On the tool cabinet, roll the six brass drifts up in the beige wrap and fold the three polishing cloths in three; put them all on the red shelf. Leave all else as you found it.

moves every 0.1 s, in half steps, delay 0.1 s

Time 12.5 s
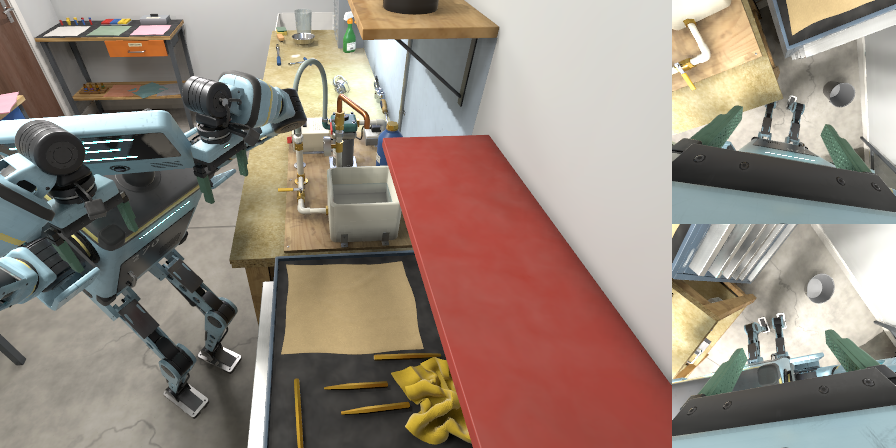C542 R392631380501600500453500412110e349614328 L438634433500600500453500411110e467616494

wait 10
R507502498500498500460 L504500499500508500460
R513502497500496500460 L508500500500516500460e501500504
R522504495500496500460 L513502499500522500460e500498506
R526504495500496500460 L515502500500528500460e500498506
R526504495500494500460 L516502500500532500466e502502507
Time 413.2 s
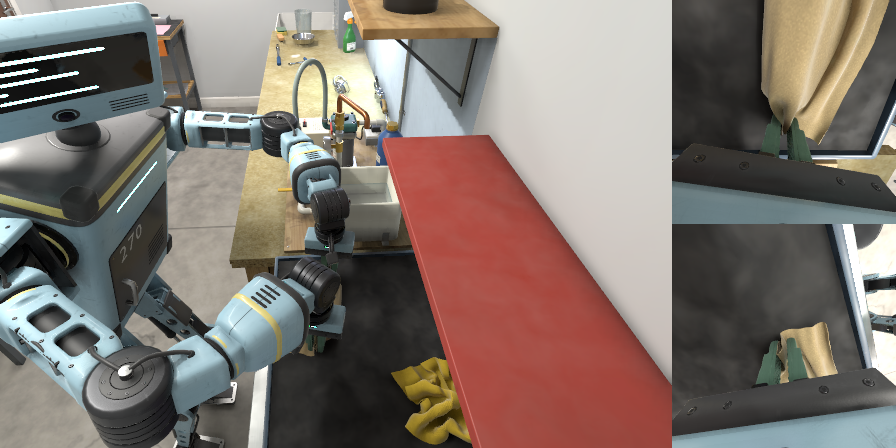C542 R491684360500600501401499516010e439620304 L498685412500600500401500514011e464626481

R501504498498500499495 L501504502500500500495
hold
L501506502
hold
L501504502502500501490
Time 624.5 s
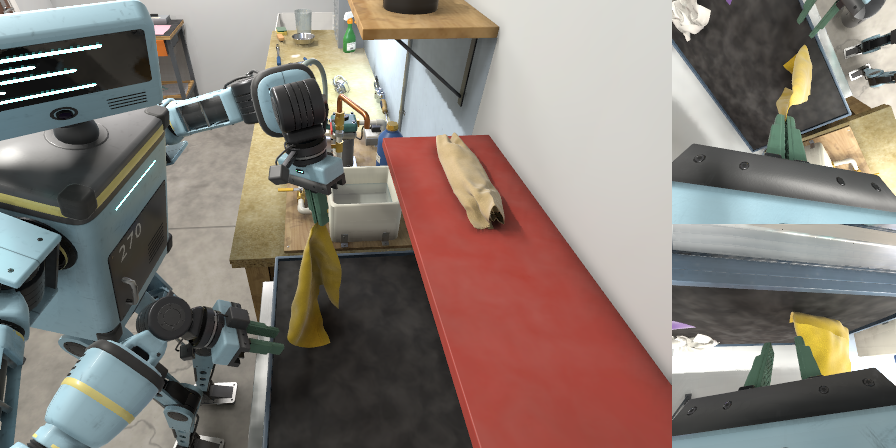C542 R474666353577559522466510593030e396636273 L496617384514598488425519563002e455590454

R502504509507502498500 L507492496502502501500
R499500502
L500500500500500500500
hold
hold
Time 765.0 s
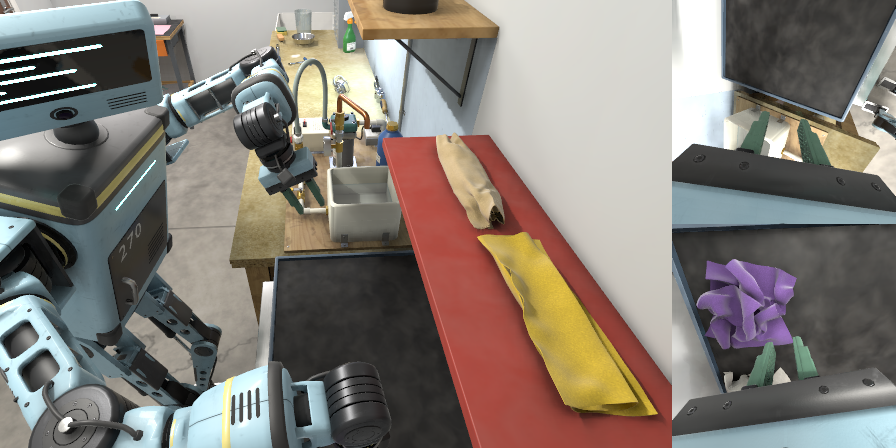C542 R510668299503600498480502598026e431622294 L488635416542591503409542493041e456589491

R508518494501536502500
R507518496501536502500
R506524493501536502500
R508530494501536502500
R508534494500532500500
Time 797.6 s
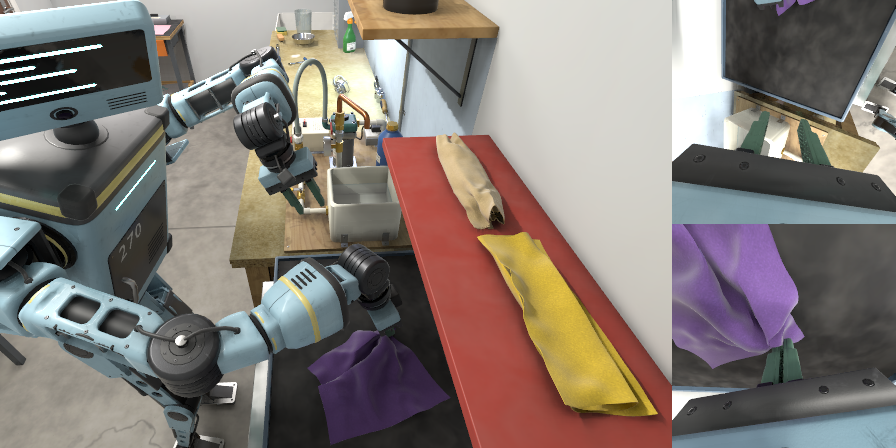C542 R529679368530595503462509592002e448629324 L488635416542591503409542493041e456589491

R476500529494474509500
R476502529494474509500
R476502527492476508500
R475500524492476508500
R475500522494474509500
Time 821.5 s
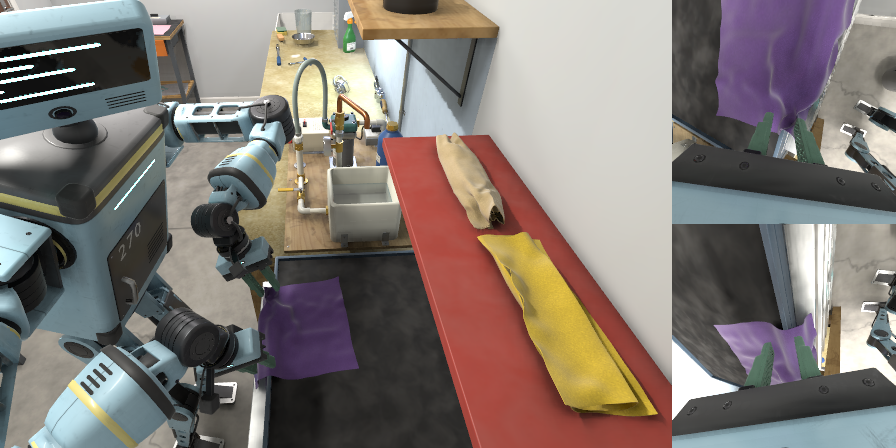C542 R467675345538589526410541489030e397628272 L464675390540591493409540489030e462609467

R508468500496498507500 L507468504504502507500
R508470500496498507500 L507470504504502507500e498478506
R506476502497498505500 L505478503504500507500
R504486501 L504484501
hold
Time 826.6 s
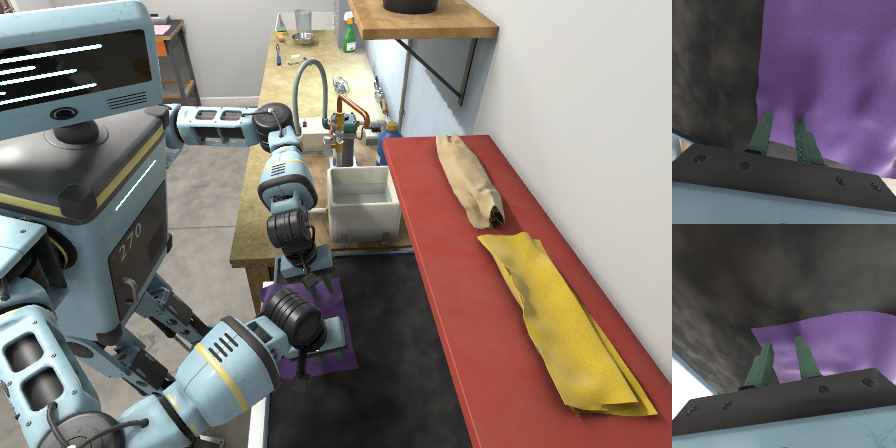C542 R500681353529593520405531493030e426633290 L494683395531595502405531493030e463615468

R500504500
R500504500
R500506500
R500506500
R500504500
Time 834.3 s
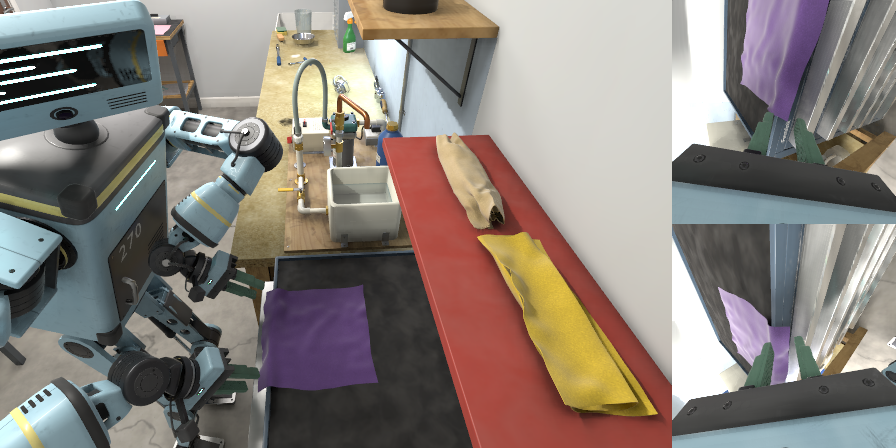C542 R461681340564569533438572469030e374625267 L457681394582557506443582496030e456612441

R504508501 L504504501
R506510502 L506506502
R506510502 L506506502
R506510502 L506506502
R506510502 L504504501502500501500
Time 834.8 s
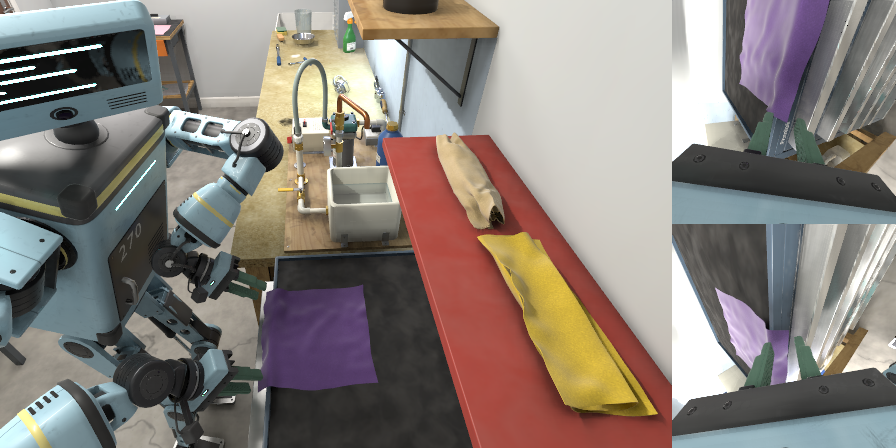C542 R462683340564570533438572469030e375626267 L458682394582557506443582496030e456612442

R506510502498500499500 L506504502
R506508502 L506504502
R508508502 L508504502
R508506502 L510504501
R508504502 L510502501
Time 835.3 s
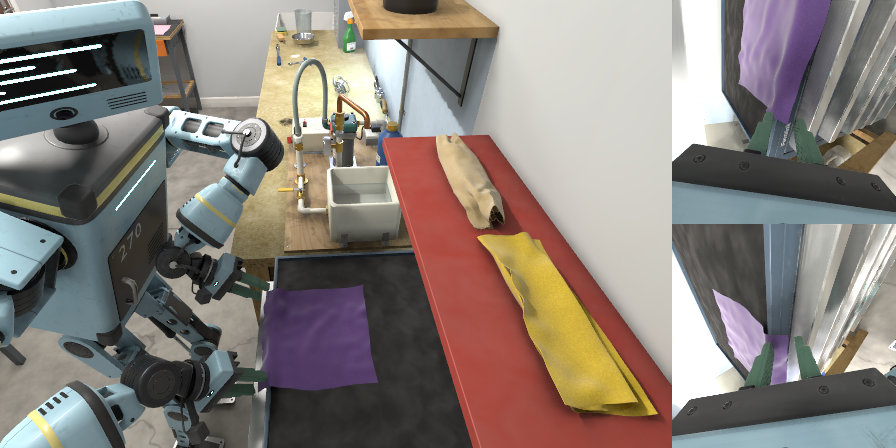C542 R464685341564570532438572468030e378628267 L460683395582557506443582497030e457612443

R508500500 L510500501
R508502500 L512500501
R508502500 L514500502e501492504
R508498500 L512498501e499490502
R508494500 L508496500
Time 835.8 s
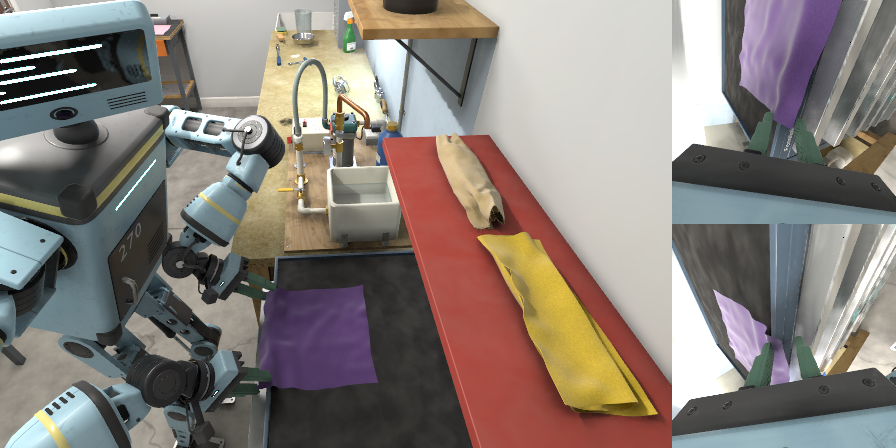C542 R466685341564570532438572468030e380629268 L463683395582557506443582496030e457611444

R506490500 L506494500
R504488501 L504492501
R502488501 L502492501
R500488500 L500492500
R500490500 L500492500
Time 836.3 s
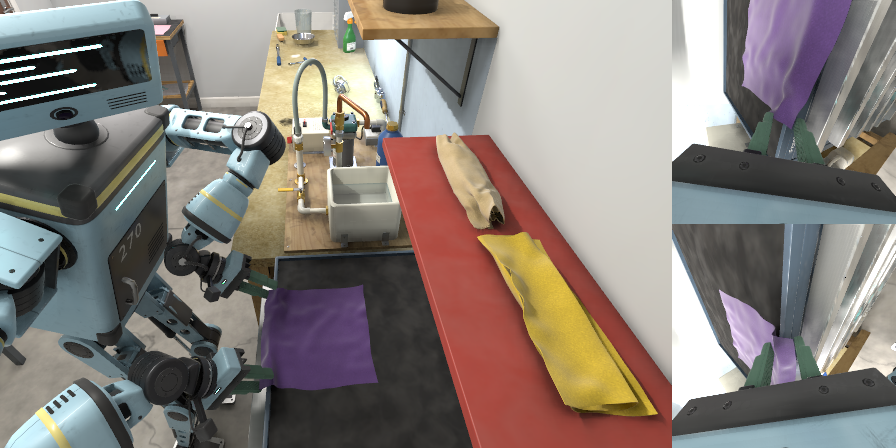C542 R467682341564570532438572468030e380628267 L464681395582558506443582496030e457610445

R500490500 L502492501
R500488500 L502494501
R500488500 L500494500
R500492500 L500494500
R502494501
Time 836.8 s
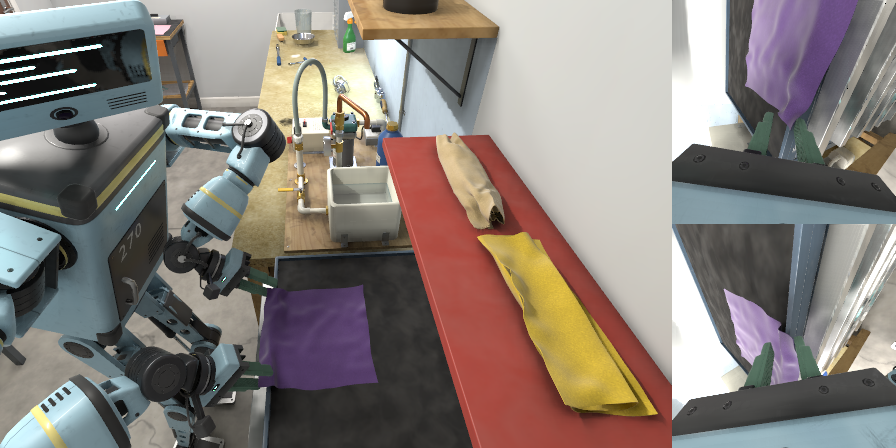C542 R467679341564570532438572468030e380627267 L464679395582557506443582496030e457608446

L500498500
R500498500
L500500500
hold
hold
R502500501
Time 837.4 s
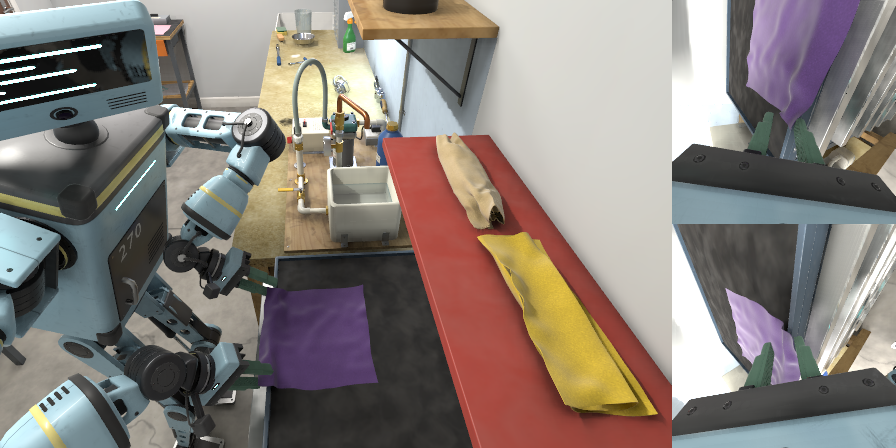C542 R467679341564570532438572468030e380627267 L464679395582558506443582496030e457608446

R504500501
R508498500
R510496501502500501500
R508496502
R504498501
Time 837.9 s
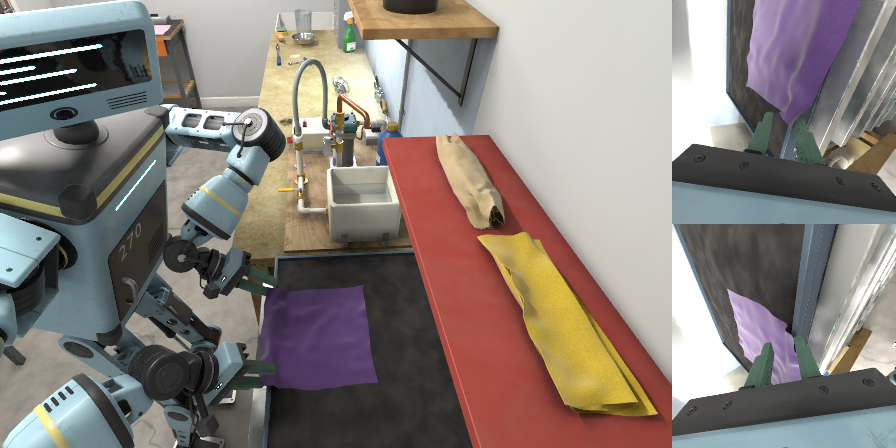C542 R469678341564570533438572469030e381628268 L464679395582558506443582496030e457608446

R502500501
hold
hold
R500500500500500500470 L500498500500500500470
L500496500
hold
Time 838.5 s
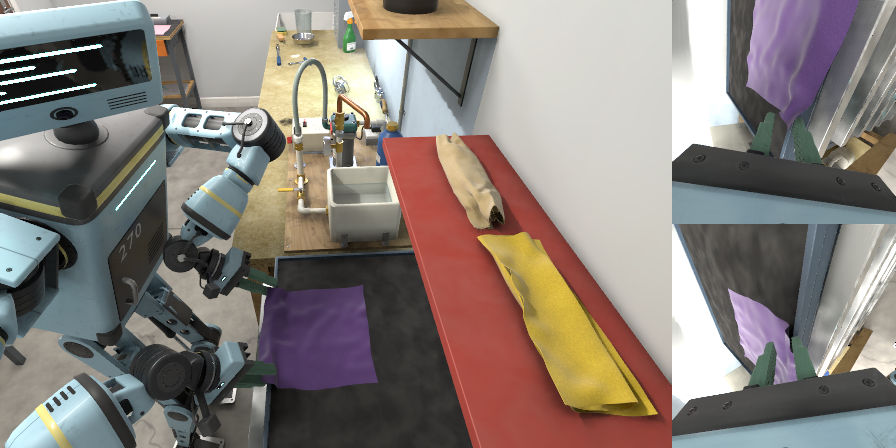C542 R470678341564570533438572469009e381628268 L464678395582558506443582496012e457608446

hold
hold
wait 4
R500494500 L504494501500500508500
R500488500501502498500 L506488500498500514500
R502482501501506498500 L508480500497500518500
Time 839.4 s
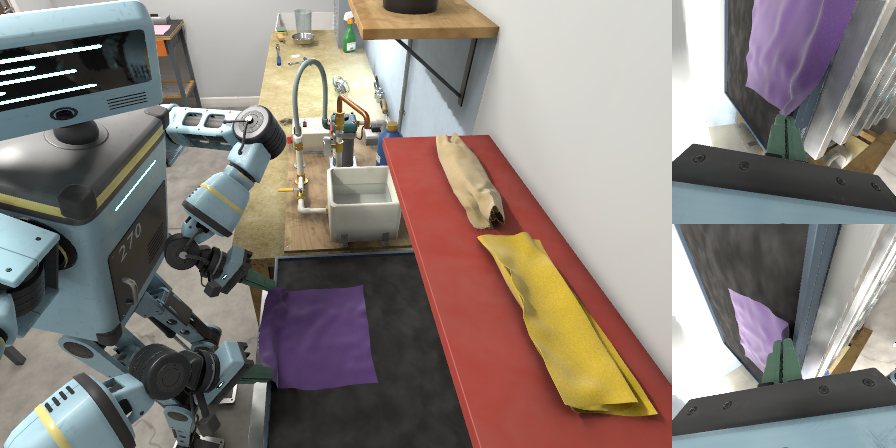C542 R470677341565569533438572469002e381627268 L465677395578562506438579496002e458607449

R504478501498506501500 L508476500496500522500
R506470502496506507500 L506470500497500520500
R504468499495508511500e526488505 L506468502500500516500
R502466499494508513500 L504466501500500516500
R502466501494506515500 L502466501498500516500
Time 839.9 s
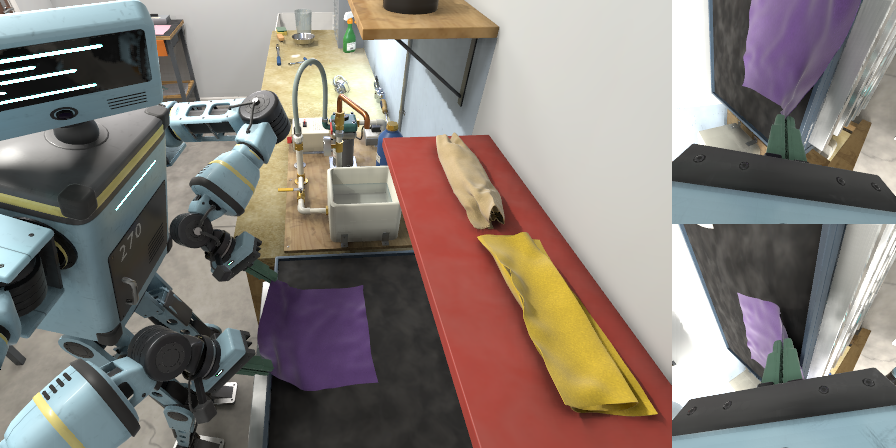C542 R470670341562573527432568471002e384626268 L466670395567574505426568495002e460603457

R500466500494506515500 L500466500498500514500
R498464501494506515500 L498466499500500515500
R494464500494506513500 L494464498500500515500e498478516
R494466498494504513500 L494464500498500514500
R492466498494504513500 L492464500499500512500
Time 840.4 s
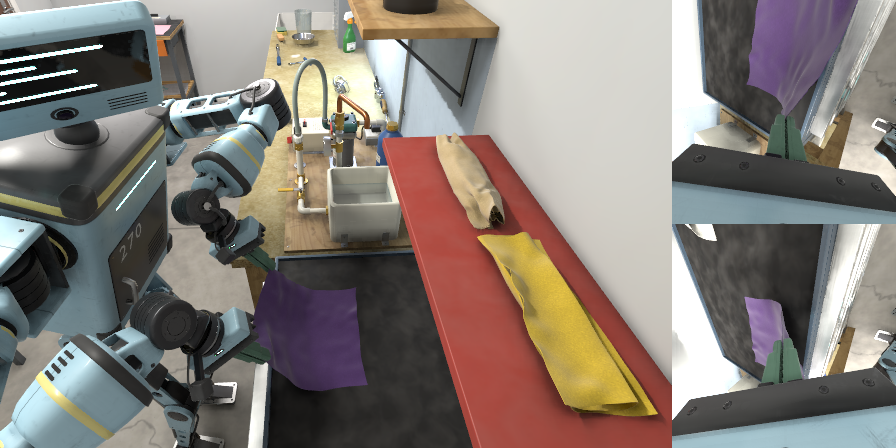C542 R469659341552583519422556472002e393623270 L465659395555583504417555494002e460597464

R492464500494504513500 L492466500499500512500
R490466499496504514500 L490466499500500515500
R488466499496506515500 L488466499500500516500
R484468500496506515500 L484466498498500516500
R480468499494504515500 L480468499498500514500
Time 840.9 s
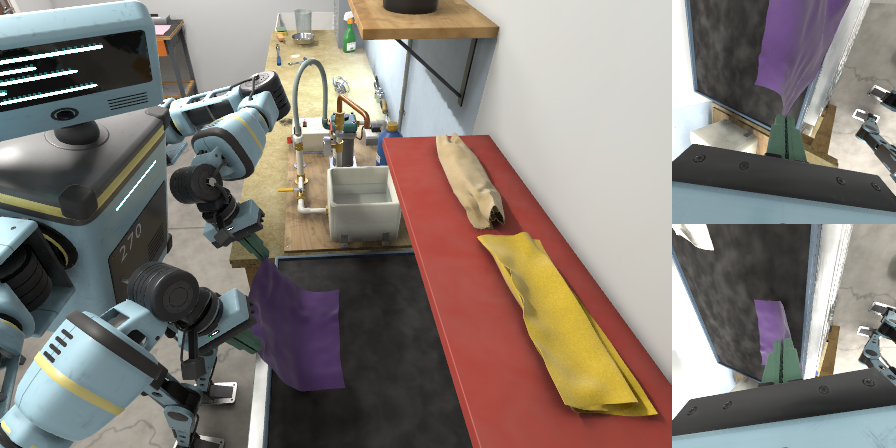C542 R466650341542590513414544473002e400619272 L462650395543590503410543493002e459594467

R476470498494502513500 L475472500500500515500
R474474497496504515500 L471476499500500515500
R468480498496502515500e505480503 L468482498500500516500
R465488499496500515500 L466486497500500516500
R466494497496500514500 L466492497498500514500
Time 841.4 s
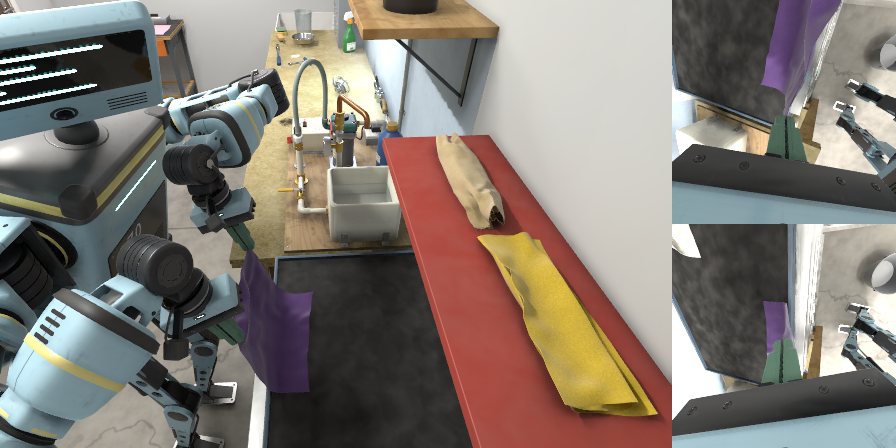C542 R458643340529595508409531473002e402615273 L454644394530595502405530494002e459593467

R469498498497500512500 L469498498499500510500
R478498498498500508500 L478500498500500506500
R486498498 L484500498499500504500
R492500500499500502500 L492500500499500504500
hold
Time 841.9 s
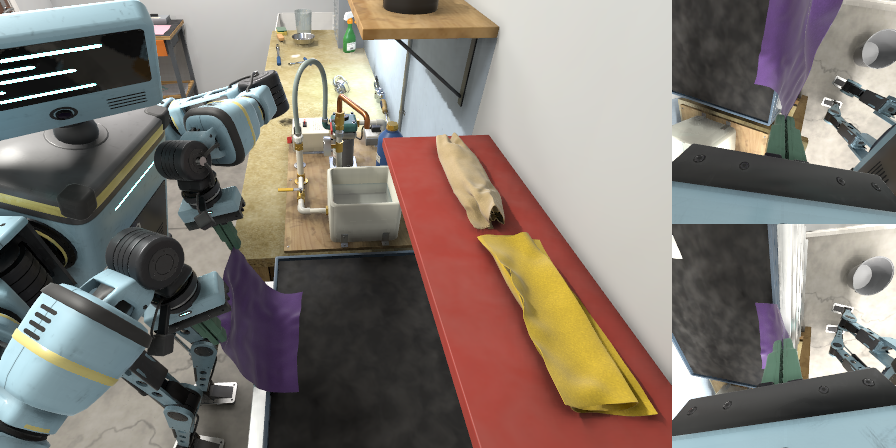C542 R452643340523597507407524473002e401614273 L448643394524597501403524493002e459594466

R500500500 L500500500
hold
hold
hold
hold
R492500500499502504500 L492500500501500502500
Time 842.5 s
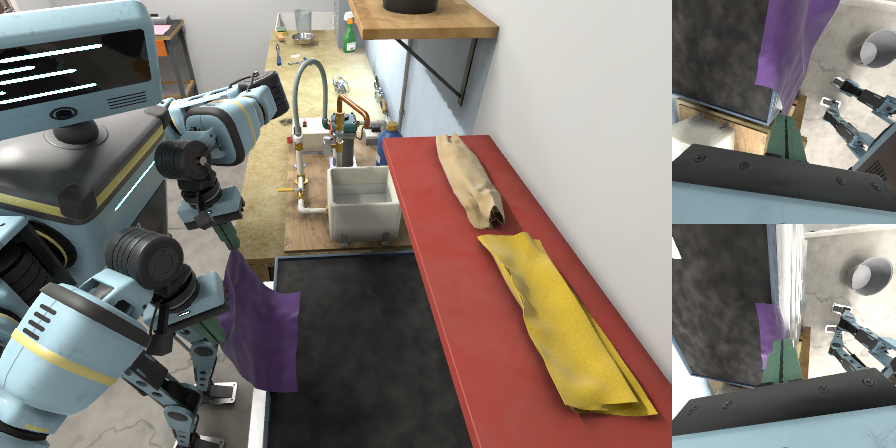C542 R452643340523597507407524473002e401614273 L448643394524597501403524493002e459594466

R484500498498502506500 L484500498501500504500
R488500499 L488500499
hold
hold
hold
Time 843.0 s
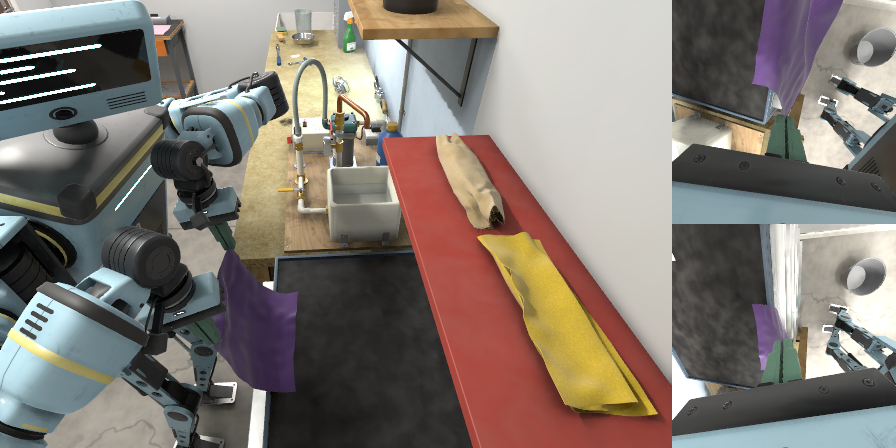C542 R450643340521598506406522473002e401614273 L446643394522597502403522493002e459594465

R500500500
hold
hold
hold
R506500502 L506500500
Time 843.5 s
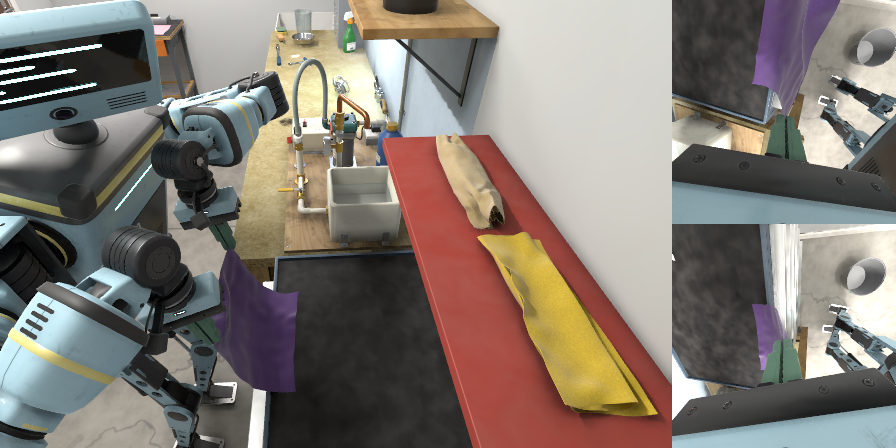C542 R450643340521598506406522473002e401614273 L446643394522597502403522493002e459594465

R514502502501500498500 L515500500
R522502502 L522502502501500498500
R526502503501500496500 L526502503501500496500
R529502501502500494500 L529502501499500496500
R531502502502500494500 L531502502500500494500e499494510
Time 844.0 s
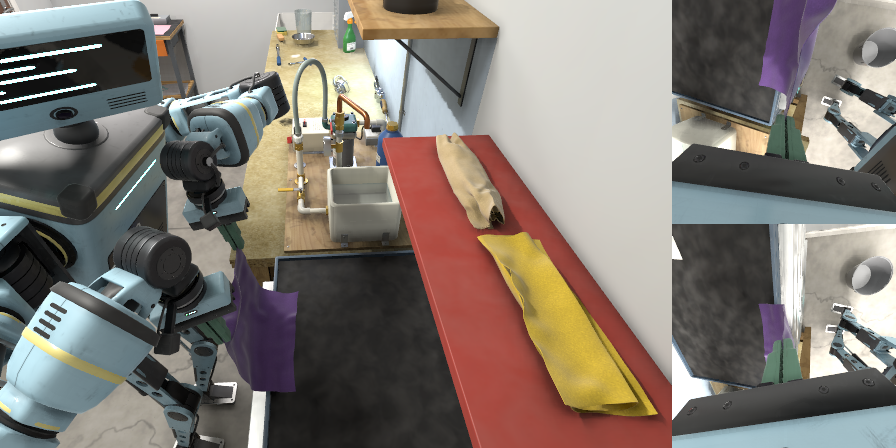C542 R456643340524597507407525474002e404614274 L452644394524597502403524493002e459595467

R531502502502500494500 L531502502500500494500
R531502502502500494500 L532500502500500494500
R532502502502500492500 L531502502502500494500
R532502502502500492500 L531502502500500492500
R531502502502500492500 L531502502500500492500
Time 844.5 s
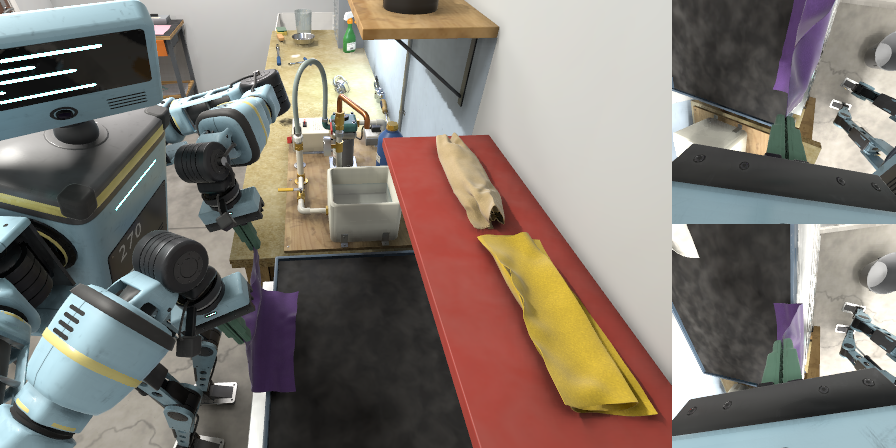C542 R465644341530595508408531474002e406616275 L461644395530595502405530493002e459594469

R529504501502500492500 L531504502500500492500
R529510501502500492500 L529510501500500494500
R526514503502500494500 L526514503500500494500
R522518502502500494500 L524518502502500494500
R520520501502500494500 L522520502502500494500
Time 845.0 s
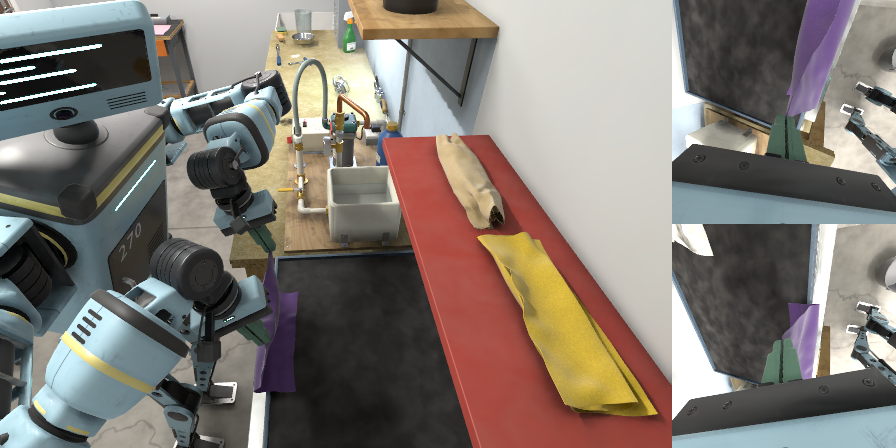C542 R472647341535593510411537474002e408618276 L468647395536593503407536494002e460596470

R521522499501500496500 L518522501
R520522501501500496500e502504501 L518522501499500496500
R518524501501500496500 L518524501499500496500
R518524501501500496500 L518524503501500496500
R516524502501500496500 L518524503
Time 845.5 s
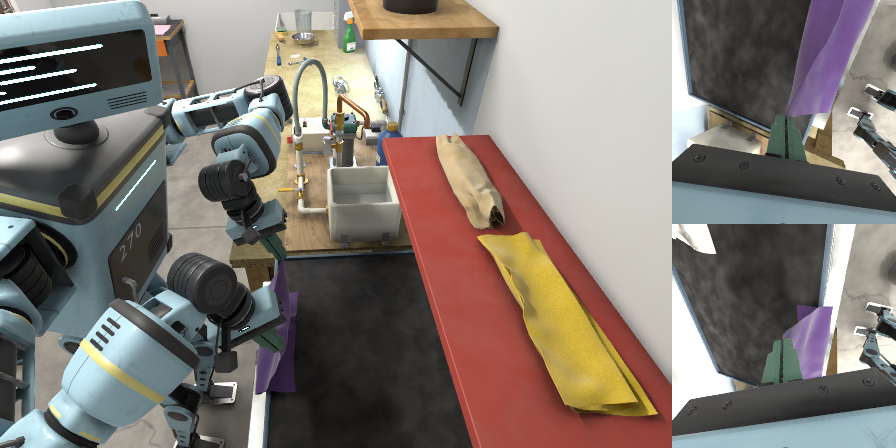C542 R477653342539592511412540475002e409620276 L474653396540592503409540494002e461599470

R516524502 L516524500501500498500
R514522502501500498500 L515522500499500498500
R510518501501500498500 L510518501
R508512500 L508514502501500498500
R506510500 L504510501
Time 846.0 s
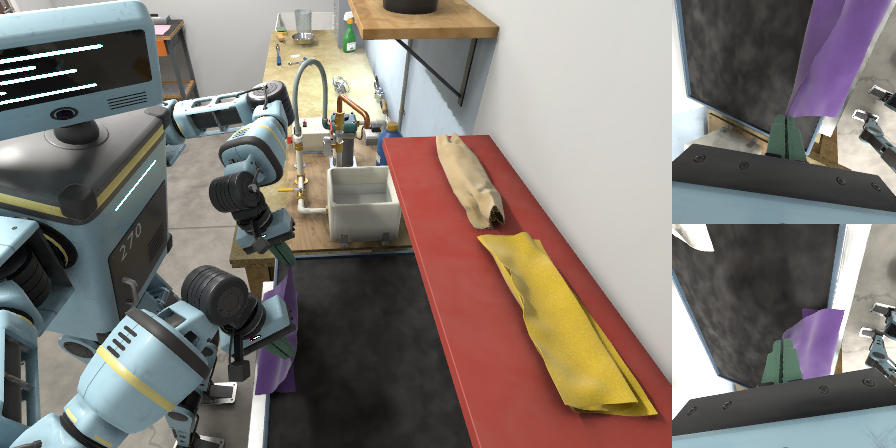C542 R481658342540591511413542475002e410622277 L477659396541591503409542494002e462602470

hold
R500502500 L502502501
Le498492499
L500500500
hold
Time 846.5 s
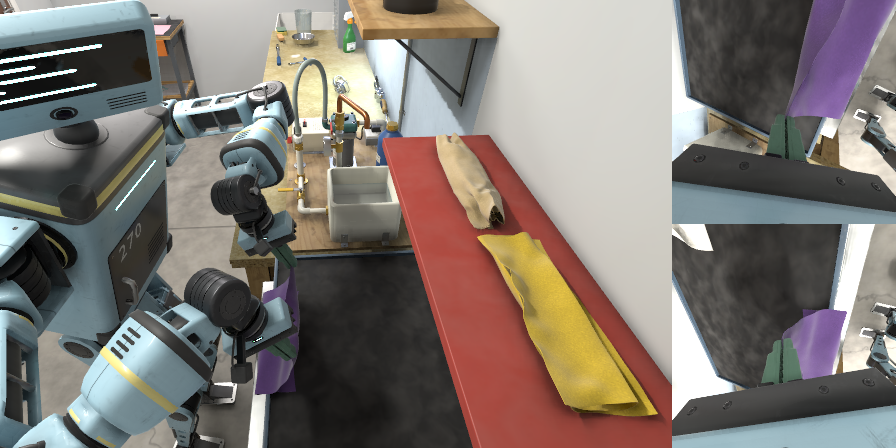C542 R481659342540591511413542475002e410623277 L477660396542591503409542494002e462602470

hold
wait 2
R506502500 L506502500
R510504501501500498500 L510504501
R514510502 L515508500499500498500
R516512502501500498500 L516512500
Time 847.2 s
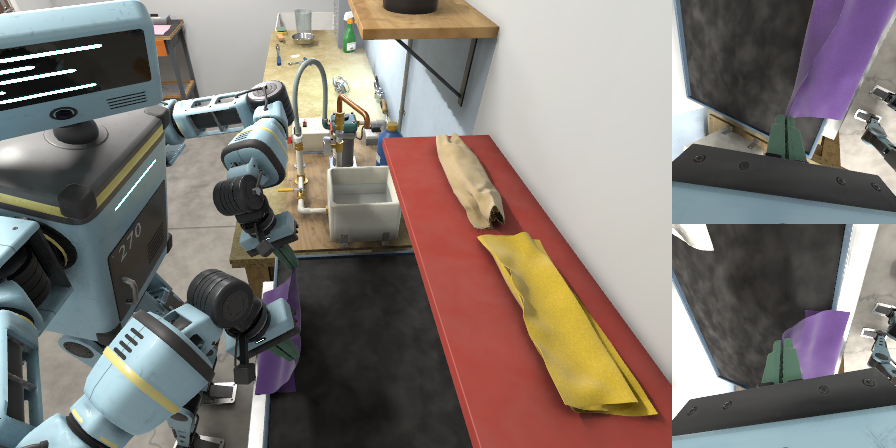C542 R483660342541591511413542475002e411623278 L479660396542591503410542494002e462602471

R516516502 L514516502501500498500
R512520501501500496500 L510518501501500498500
R502522501502498494500 L502520499500500494500
R494520498504496493500 L496520499500500492500
R488514499504496491500 L486514498501500490500
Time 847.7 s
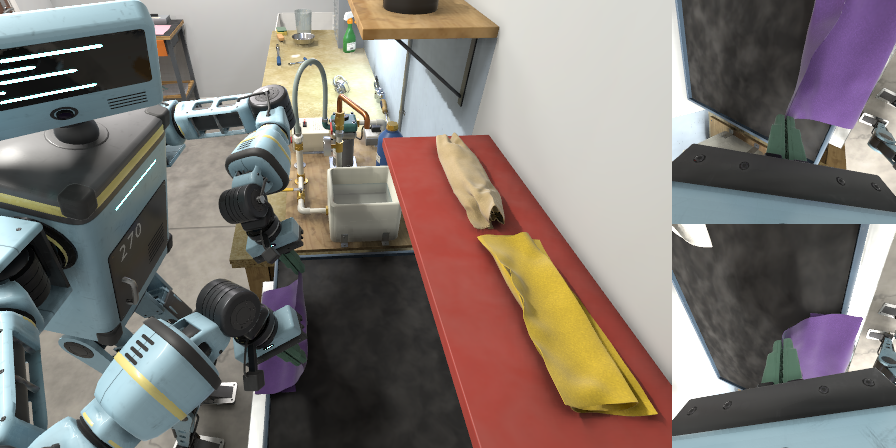C542 R485665342544589514415546474002e410626277 L481666396546589503411546493002e462605470

R482508497503496488500 L482510499501500490500
R480504499503494488500 L480506499501500490500
R477502500504494491500 L480504499501500490500
R478502498504496491500 L478502498501500490500
R480504499503496490500 L478504498501500490500
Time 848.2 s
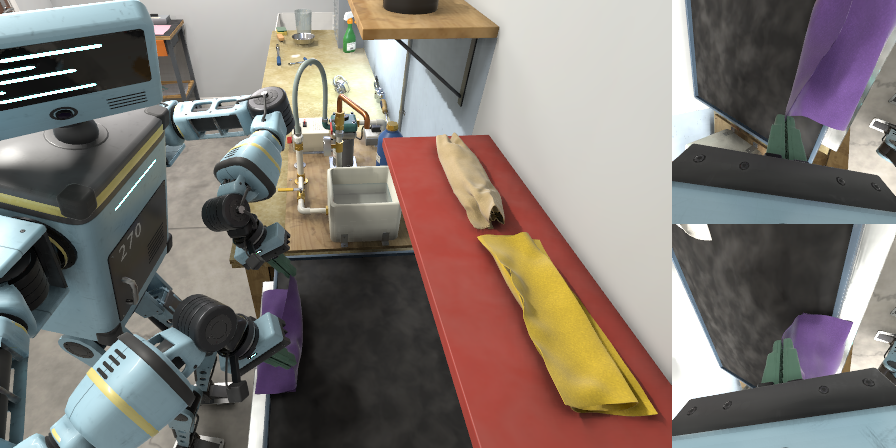C542 R480667342552583519421555473002e401627273 L476667396554584504416555494002e462605467

R480506499503494490500 L480506499501500490500
R480508499504494491500 L480508499501500490500
R480510499504494493500 L480508499500500492500
R482510499502494492500 L482510499502500492500
R482512499503494490500 L482512499503500490500e496496476
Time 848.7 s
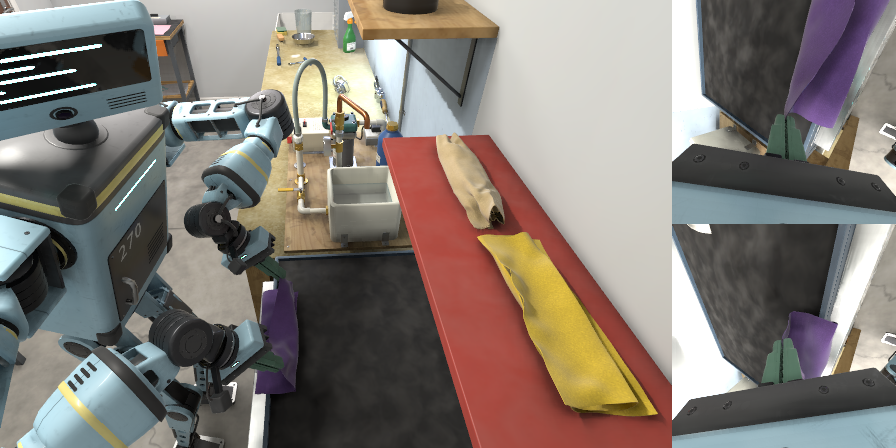C542 R474669341557579524427562470002e392627270 L470669395562579504422562494002e461605463

R482512499504494491500 L480512497501500490500
R482512499504496493500 L482510497500500492500
R482510499504496493500 L482512499500500492500
R482512499504494493500 L482514499500500492500
R482512499504494493500 L482514499502500492500
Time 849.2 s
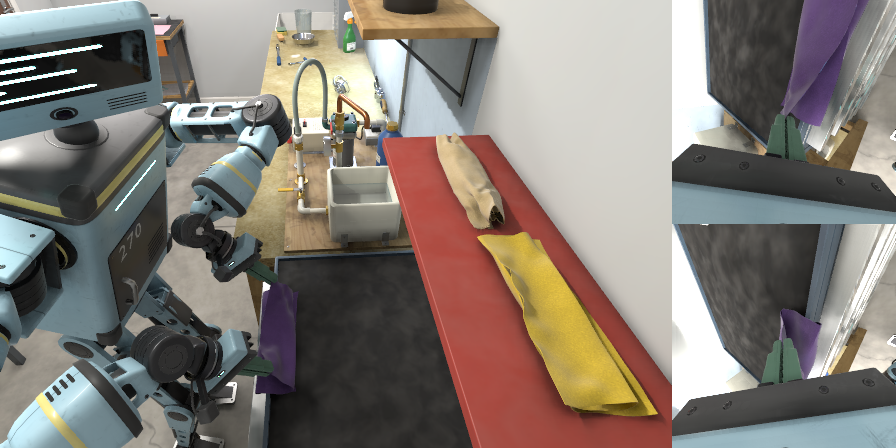C542 R469672341562573529434568469002e383627268 L465673395568573504427568495002e460606457

R484512498504496493500 L486510498502500494500
R488510499502496494500 L488510499500500494500
R492508500501498496500 L492508500
R494506500 L494506500501500498500
L496504499
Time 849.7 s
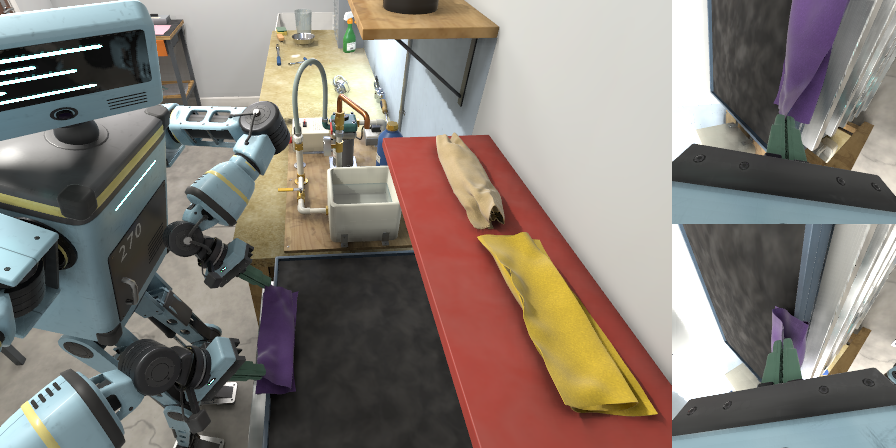C542 R466675341564570532438572469002e378626267 L462675395571570505430572495002e460608453

L498502499
R500500500500498500500
hold
hold
R502494499499502502500 L502490501499500502500
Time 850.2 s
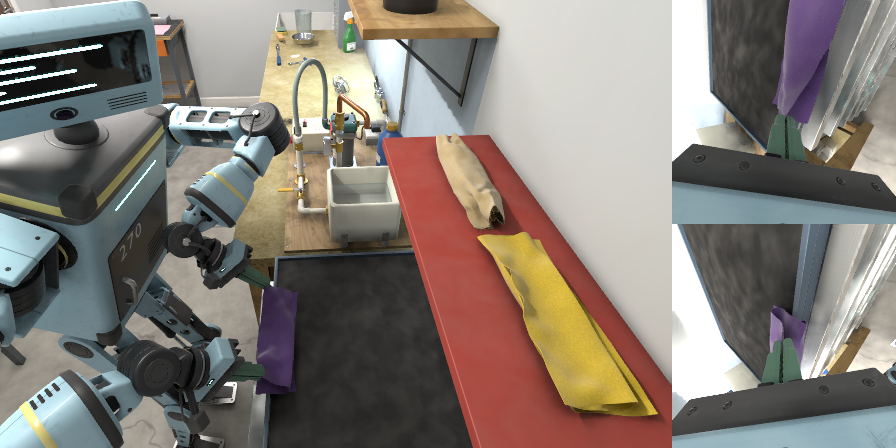C542 R466675341564570533438572468002e378626267 L462675395571570505430572495002e460608453

R506486500497504503500 L506482502501500504500
R508478500496506507500 L508474502500500508500
R508472500496506509500 L508470502499500510500
R506466500495506511500 L506466500499500512500
R504464499494508513500 L504464499498500514500
